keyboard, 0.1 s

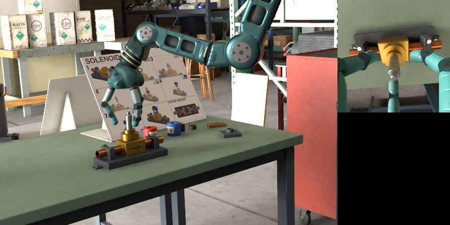R -129 327 1538, -1 100 0, 100 1 2, 59, tips 0 -37 152, 33 19 152, -33 19 152. Base. Camera 444, -1 20 98, 100 5 0

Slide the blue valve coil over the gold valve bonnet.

> d1 r16 w2 i1 z4 thumb 0 -4 0 index 1 1 0 middle -2 1 0
